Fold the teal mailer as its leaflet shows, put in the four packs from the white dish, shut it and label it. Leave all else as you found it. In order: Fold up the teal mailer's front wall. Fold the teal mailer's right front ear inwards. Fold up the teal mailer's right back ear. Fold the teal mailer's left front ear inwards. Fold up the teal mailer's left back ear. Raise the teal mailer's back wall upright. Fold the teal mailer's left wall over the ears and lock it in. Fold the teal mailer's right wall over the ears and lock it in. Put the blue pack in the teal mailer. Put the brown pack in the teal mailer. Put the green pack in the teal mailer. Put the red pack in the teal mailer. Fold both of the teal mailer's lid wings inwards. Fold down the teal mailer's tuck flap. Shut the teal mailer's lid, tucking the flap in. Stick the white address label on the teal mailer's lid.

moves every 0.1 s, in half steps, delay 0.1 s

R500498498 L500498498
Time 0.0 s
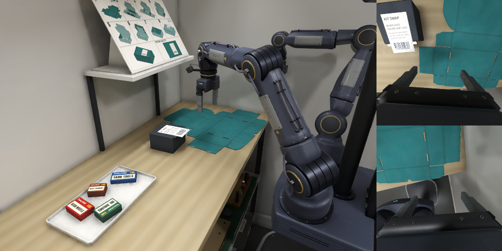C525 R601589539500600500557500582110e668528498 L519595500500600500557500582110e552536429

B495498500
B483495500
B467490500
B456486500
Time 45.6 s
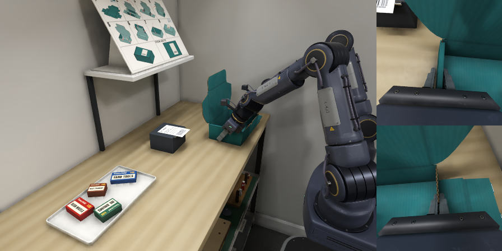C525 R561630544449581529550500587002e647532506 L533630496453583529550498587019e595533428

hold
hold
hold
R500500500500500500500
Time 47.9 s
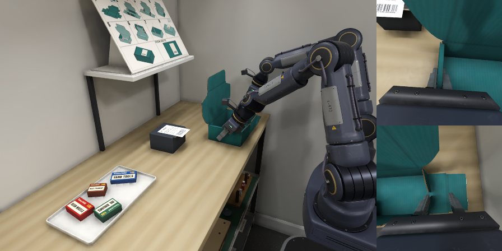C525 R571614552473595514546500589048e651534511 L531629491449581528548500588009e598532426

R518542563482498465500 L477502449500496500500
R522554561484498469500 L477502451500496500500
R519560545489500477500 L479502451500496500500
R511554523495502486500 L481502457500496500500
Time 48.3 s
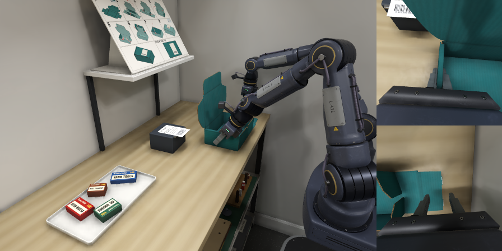C525 R575623565496600501544501590048e638545521 L526629482448581527546500589009e596530421

R504530508 L488506473
L495512486
R500500498
hold
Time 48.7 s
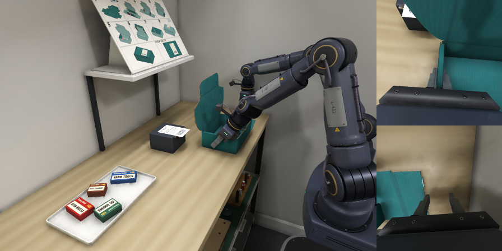C525 R576629567500600500545500589048e636547522 L524629478448581527545499589009e595529419

hold
hold
R502510498
R502522498
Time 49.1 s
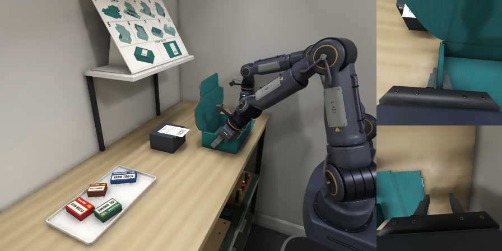C525 R576630567500600500545500589048e636547522 L524629478448581527545500589009e595529419

R502524496
R498516494
R498506492
R495504488
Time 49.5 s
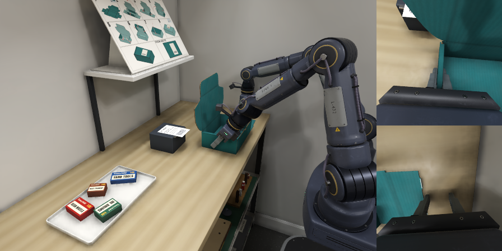C525 R576633566500600500545500589048e635547523 L524629478448581527545500589009e595529419

R493504484
R491504480
R493496482
R495488486
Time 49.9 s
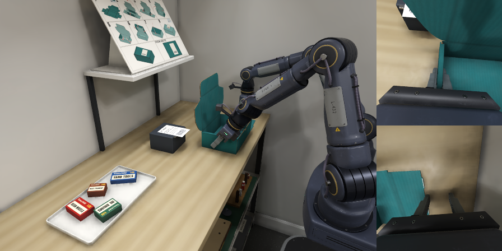C525 R575633565500600500545500589047e635547522 L524629478448581526545500589009e595529419

R495478490 L500512496
R493470488
R491466482
R489464479
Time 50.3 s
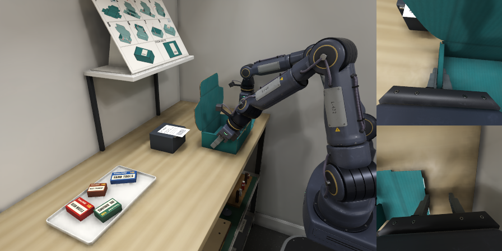C525 R575628564500600501545499589047e636546520 L524629477448581526545500589009e595529419

R486462473494500502500
R482464467490500505500
R477470457490500505500
R475474449492500504500
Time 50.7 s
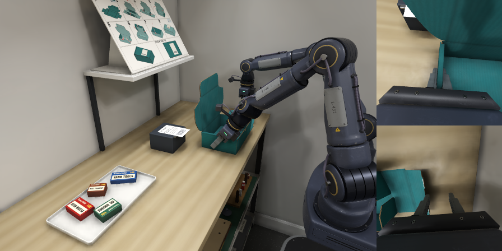C525 R573621560499600497546503589047e637544519 L524629477448581526545500589009e595529419

R471482442
R471494442494500502500
R473500447
R477508455
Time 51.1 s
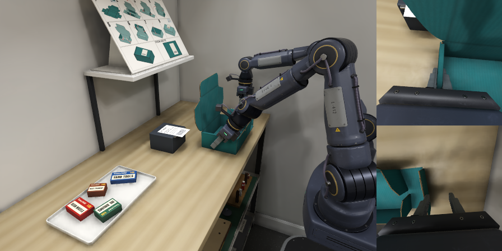C525 R567618549497600494545507589048e635542516 L524629477448581526545500589009e595529419

R489528477502500500500
R502546500504500498500 L500512498500500502500
R511552515504500498500
R511550519504500498500
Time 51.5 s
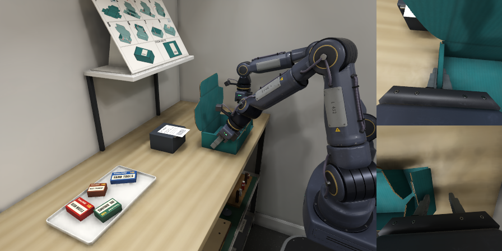C525 R566626547498600496545505589048e634543516 L524629477448581526545500589009e595529419

R509544516506500498500
R504536504
R498524492
R495510488502500500500
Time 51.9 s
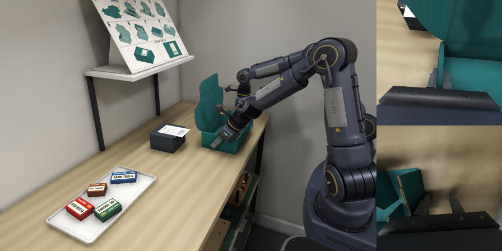C525 R567633550499600498546502589048e632545517 L524629477448581526545500589009e595529419

R493500488
R495496488
R495486488494500502500
R493474486488500507500
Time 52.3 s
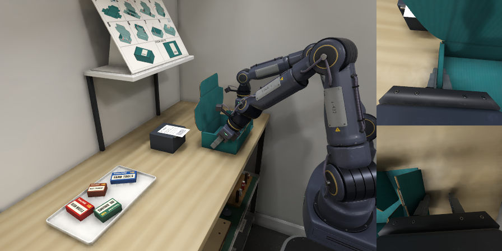C525 R567632549499600498546502589047e632545517 L524629477448581526545500589009e595529419

R491464482481500511500
R489462477475500513500
R484464469473500514500
R482464463473500516500
